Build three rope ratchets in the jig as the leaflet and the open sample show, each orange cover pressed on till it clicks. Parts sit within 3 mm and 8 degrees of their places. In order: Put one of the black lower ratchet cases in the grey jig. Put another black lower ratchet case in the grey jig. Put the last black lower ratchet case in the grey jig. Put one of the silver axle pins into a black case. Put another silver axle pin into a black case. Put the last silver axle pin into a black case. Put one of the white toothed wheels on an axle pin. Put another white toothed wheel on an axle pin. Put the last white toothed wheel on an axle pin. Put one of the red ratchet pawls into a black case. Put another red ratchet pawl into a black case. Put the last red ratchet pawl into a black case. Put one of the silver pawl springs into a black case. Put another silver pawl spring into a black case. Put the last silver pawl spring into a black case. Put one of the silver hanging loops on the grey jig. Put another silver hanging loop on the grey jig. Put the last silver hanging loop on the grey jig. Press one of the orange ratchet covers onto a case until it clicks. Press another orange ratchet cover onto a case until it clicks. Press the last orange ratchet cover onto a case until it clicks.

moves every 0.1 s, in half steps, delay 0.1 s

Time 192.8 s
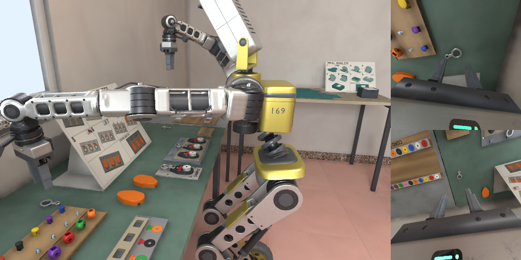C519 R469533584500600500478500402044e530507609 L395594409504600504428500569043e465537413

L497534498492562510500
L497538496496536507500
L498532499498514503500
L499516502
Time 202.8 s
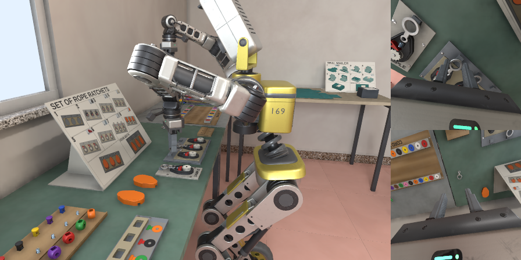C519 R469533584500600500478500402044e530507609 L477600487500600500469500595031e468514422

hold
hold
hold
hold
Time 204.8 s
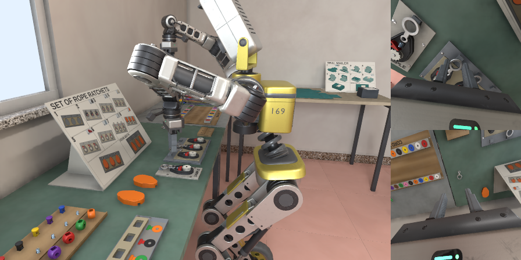C519 R469533584500600500478500402044e530507609 L477600487500600500469500595031e468514422

hold
hold
hold
hold
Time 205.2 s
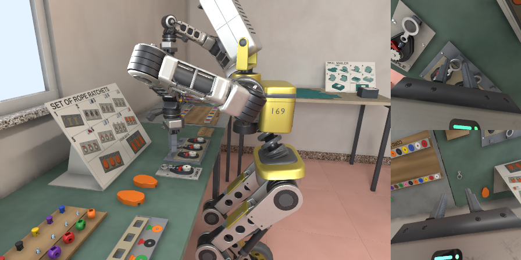C519 R469533584500600500478500402044e530507609 L477600487500600500469500595031e468514422

hold
hold
hold
hold
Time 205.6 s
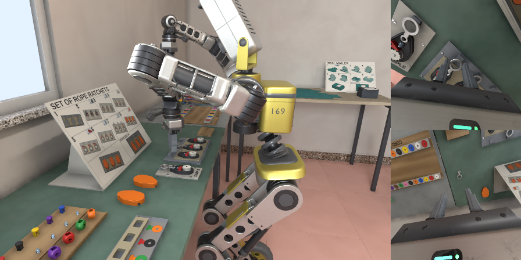C519 R469533584500600500478500402044e530507609 L477600487500600500469500595031e468514422

hold
hold
L499502502
L500506504
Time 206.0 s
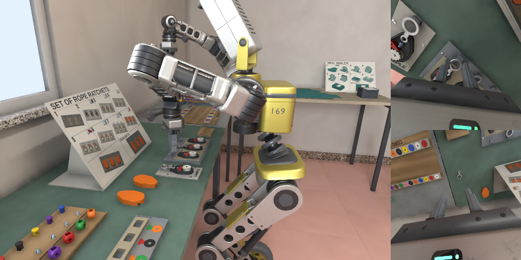C519 R469533584500600500478500402044e530507609 L477600487500600500469500595031e468514422

L501508503
L502510501
L500510500
L500512500
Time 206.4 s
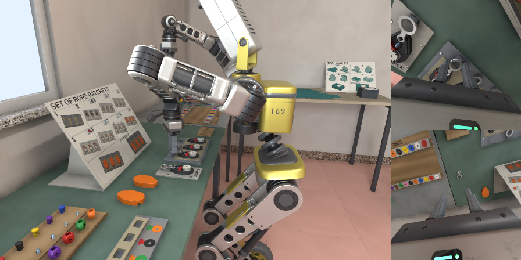C519 R469533584500600500478500402044e530507609 L477602487500600500469500595031e468515423

L500510500
L500508500
hold
hold
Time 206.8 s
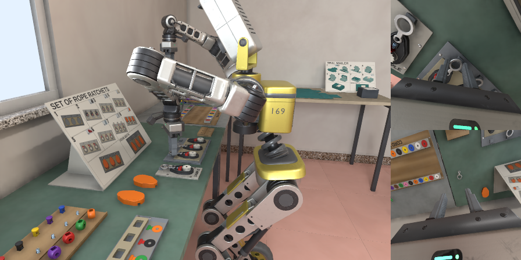C519 R469533584500600500478500402044e530507609 L477603487500600500469500595031e467516424

hold
hold
hold
hold
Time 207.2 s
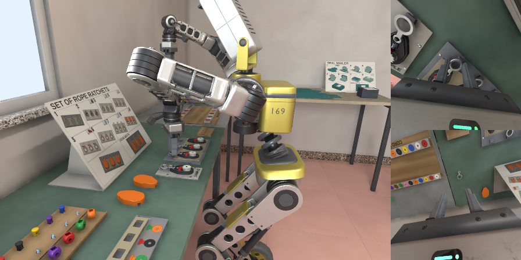C519 R469533584500600500478500402044e530507609 L477603487500600500469500595031e467516424

hold
hold
hold
hold
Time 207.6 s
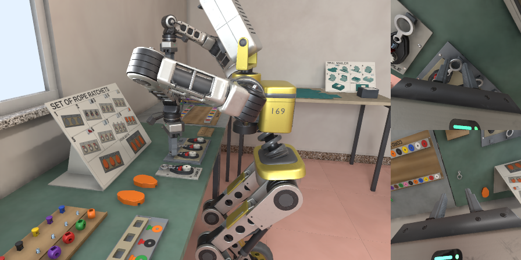C519 R469533584500600500478500402044e530507609 L477603487500600500469500595031e467516424

hold
hold
hold
hold
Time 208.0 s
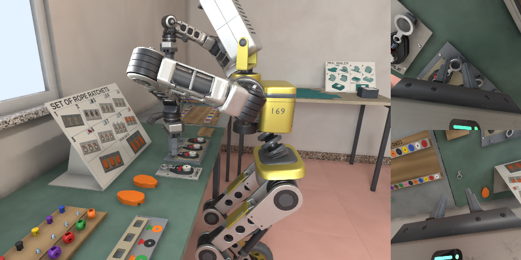C519 R469533584500600500478500402044e530507609 L477603487500600500469500595031e467516424

hold
hold
hold
hold
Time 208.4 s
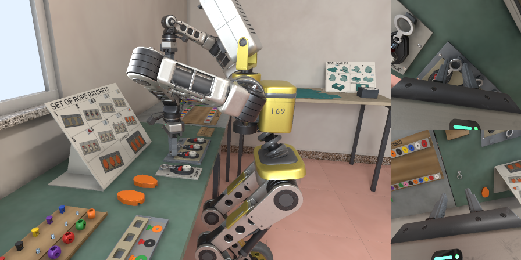C519 R469533584500600500478500402044e530507609 L477603487500600500469500595031e467516424

hold
hold
hold
hold
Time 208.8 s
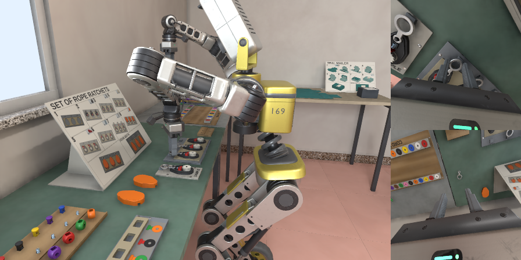C519 R469533584500600500478500402044e530507609 L477603487500600500469500595031e467516424

hold
hold
hold
hold
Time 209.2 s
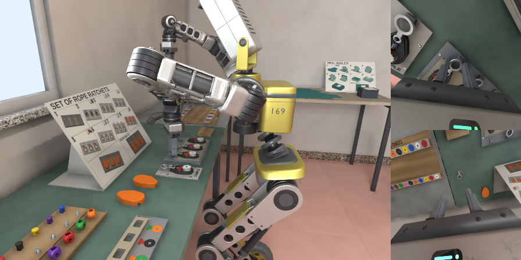C519 R469533584500600500478500402044e530507609 L477603487500600500469500595031e467516424

hold
hold
hold
hold
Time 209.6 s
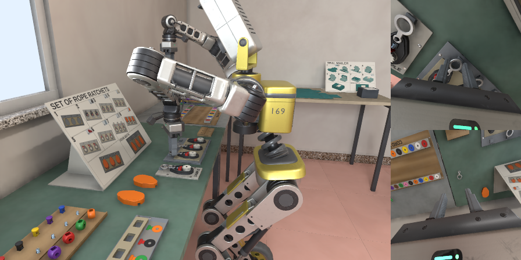C519 R469533584500600500478500402044e530507609 L477603487500600500469500595031e467516424

hold
hold
hold
hold
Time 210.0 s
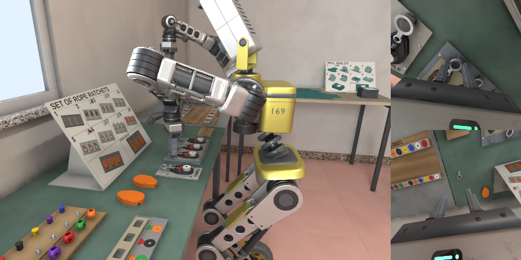C519 R469533584500600500478500402044e530507609 L477603487500600500469500595031e467516424

hold
hold
hold
hold
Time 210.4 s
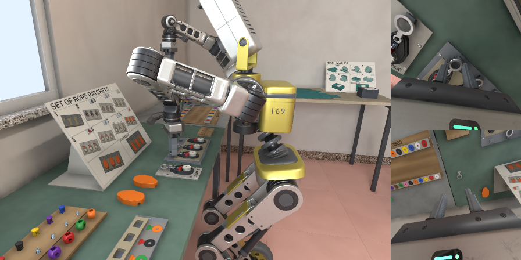C519 R469533584500600500478500402044e530507609 L477603487500600500469500595031e467516424

hold
hold
hold
hold
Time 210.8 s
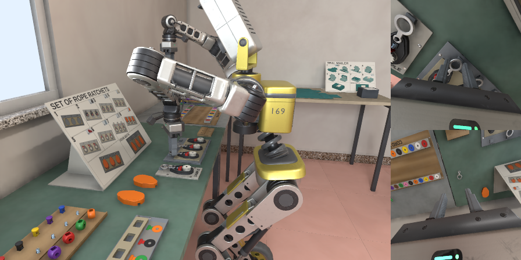C519 R469533584500600500478500402044e530507609 L477603487500600500469500595031e467516424

hold
hold
hold
hold
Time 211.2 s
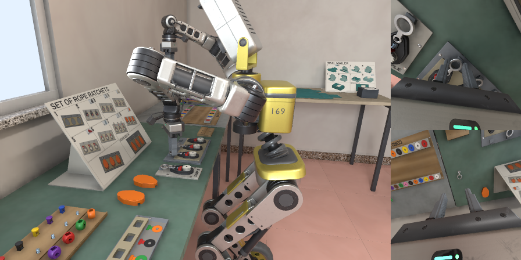C519 R469533584500600500478500402044e530507609 L477603487500600500469500595031e467516424

hold
hold
hold
hold
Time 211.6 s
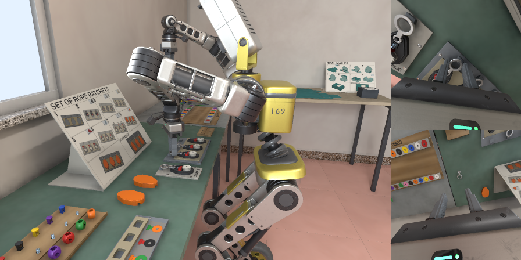C519 R469533584500600500478500402044e530507609 L477603487500600500469500595031e467516424

hold
hold
hold
hold
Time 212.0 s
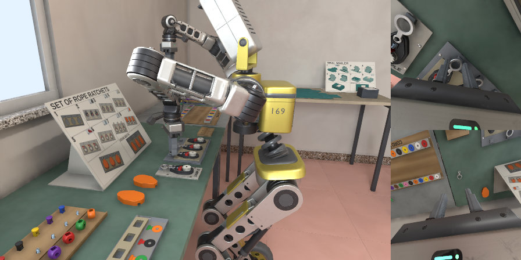C519 R469533584500600500478500402044e530507609 L477603487500600500469500595031e467516424

hold
hold
hold
hold
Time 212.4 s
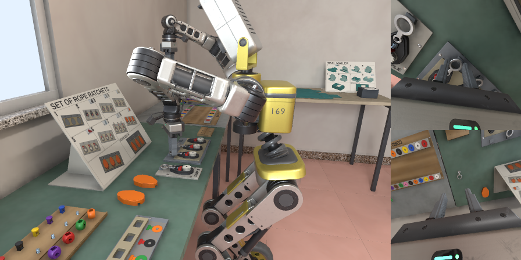C519 R469533584500600500478500402044e530507609 L477603487500600500469500595031e467516424

hold
hold
hold
hold
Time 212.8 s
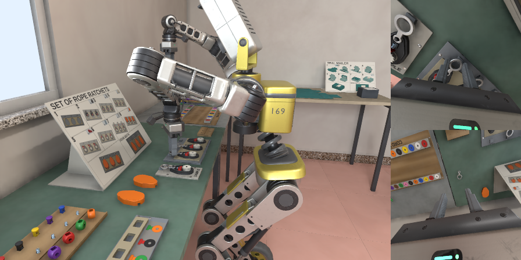C519 R469533584500600500478500402044e530507609 L477603487500600500469500595031e467516424

hold
hold
hold
hold
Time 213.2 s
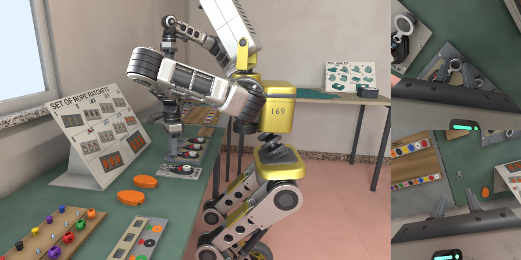C519 R469533584500600500478500402044e530507609 L477603487500600500469500595031e467516424

hold
hold
hold
hold
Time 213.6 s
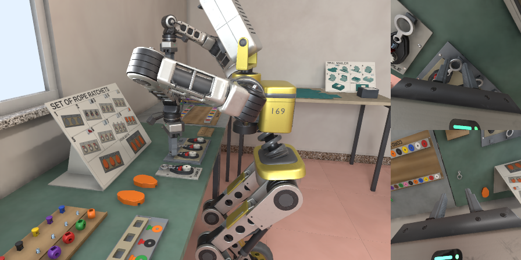C519 R469533584500600500478500402044e530507609 L477603487500600500469500595031e467516424

L500500500500500500513
hold
hold
hold
